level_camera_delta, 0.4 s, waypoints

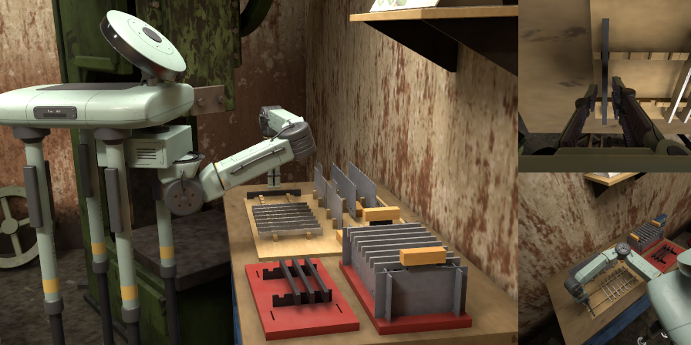R 35 556 1943, 0 100 0, 11 0 -99, 24. Base. Camera 630, -1 26 97, 100 3 0

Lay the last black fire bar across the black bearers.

R502530500500500500500 B500500500
